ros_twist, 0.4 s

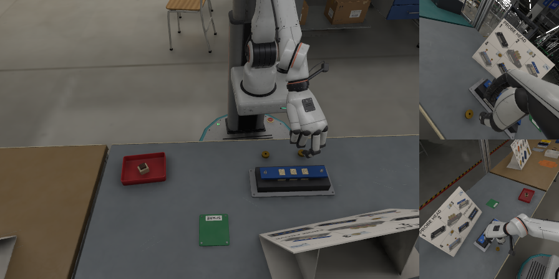R 541 56 93, 1 -1 -100, 97 23 0, 39, tips 22 36 177, 34 97 178, 9 97 177, -14 58 89, -30 56 82. Base. Camera 1148 -279 840, -66 2 -75, 7 100 -4

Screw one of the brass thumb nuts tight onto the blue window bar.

twist: {linear: {x: -0.045, y: 0.030, z: -0.114}, angular: {x: 0.02, y: 0.00, z: 0.32}}
gripper: {position: 0.038}
thumb: {thumb_x: 0.000, thumb_y: 0.000, thumb_z: 0.000}
index: {index_x: 0.000, index_y: 0.000, index_z: 0.000}
middle: {middle_x: 0.000, middle_y: 0.000, middle_z: 0.000}
ring: {ring_x: 0.001, ring_y: 0.000, ring_z: 0.007}
little: {little_x: -0.002, little_y: -0.001, little_z: 0.004}
cmd_vel: {linear: {x: 0.000, y: 0.000}, angular: {z: 0.000}}
